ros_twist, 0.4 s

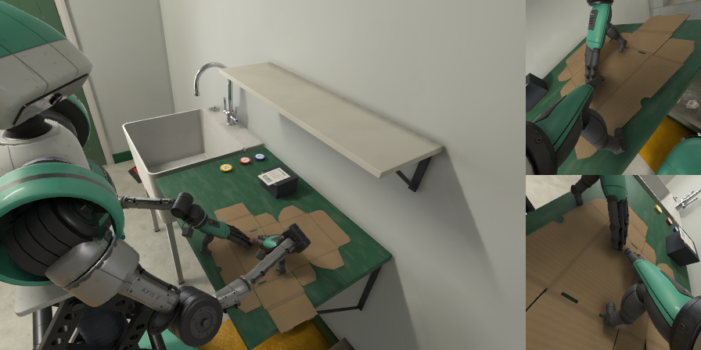R 483 -165 -4, 2 -11 -99, 5 99 -11, 96, tips 14 16 107, 26 149 89, 2 158 95, -19 146 96, -39 124 84. L 355 -38 -2, -5 -13 -99, -92 39 0, 96, tips 18 -12 108, 27 -143 97, 4 -153 102, -17 -145 97, -38 -123 85. Base. Camera 99 -642 807, 45 67 -59, 84 -53 5

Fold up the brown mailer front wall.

right_twist: {linear: {x: 0.000, y: 0.000, z: 0.000}, angular: {x: 0.00, y: 0.00, z: 0.00}}
right_gripper: {position: 0.096}
right_thumb: {thumb_x: 0.000, thumb_y: 0.000, thumb_z: 0.000}
right_index: {index_x: 0.000, index_y: 0.000, index_z: 0.000}
right_middle: {middle_x: 0.000, middle_y: 0.000, middle_z: 0.000}
right_ring: {ring_x: 0.000, ring_y: 0.000, ring_z: 0.000}
right_little: {little_x: 0.000, little_y: 0.000, little_z: 0.000}
left_twist: {linear: {x: -0.005, y: 0.003, z: 0.021}, angular: {x: -0.12, y: -0.29, z: -0.01}}
left_gripper: {position: 0.096}
left_thumb: {thumb_x: 0.000, thumb_y: 0.000, thumb_z: 0.000}
left_index: {index_x: 0.000, index_y: 0.000, index_z: 0.000}
left_middle: {middle_x: 0.000, middle_y: 0.000, middle_z: 0.000}
left_ring: {ring_x: 0.000, ring_y: 0.000, ring_z: 0.000}
left_little: {little_x: 0.000, little_y: 0.000, little_z: 0.000}
cmd_vel: {linear: {x: 0.000, y: 0.000}, angular: {z: 0.000}}
